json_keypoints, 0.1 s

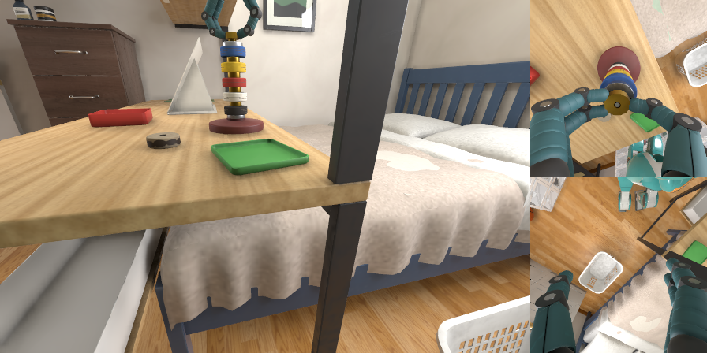R 335 -161 364, 0 0 -100, 0 100 0, 126, tips 0 -75 146, 12 74 147, -12 74 147. L 603 433 201, -1 1 -100, 22 -98 -1, 23, tips 0 20 129, 12 -20 130, -12 -19 130. Base. Head 34 23. Camera 168 52 108, 76 52 -39, 56 -83 0
{"right": {"points": [335.3, -161.0, 483.6, 335.2, -234.1, 363.6, 335.3, -88.0, 363.6], "thumb": [0.0, -74.9, 145.6], "index": [11.5, 73.6, 146.7], "middle": [-11.5, 73.6, 146.7]}, "left": {"points": [604.0, 432.3, 321.2, 607.3, 412.5, 201.0, 597.9, 454.2, 201.5], "thumb": [0.0, 20.3, 128.8], "index": [11.5, -19.7, 130.3], "middle": [-11.5, -19.2, 130.4]}, "base": [0.0, 0.0, 0.000], "head": [0.594, 0.398]}

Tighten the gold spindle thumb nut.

{"right": {"points": [335.1, -161.0, 483.2, 335.1, -234.1, 363.2, 335.1, -88.0, 363.2]}, "left": {"points": [603.3, 433.8, 321.1, 597.8, 420.7, 201.2, 606.3, 447.4, 201.1], "thumb": [0.0, 12.3, 125.2], "index": [11.5, -13.9, 127.6], "middle": [-11.5, -13.6, 127.8]}, "head": [0.592, 0.397]}
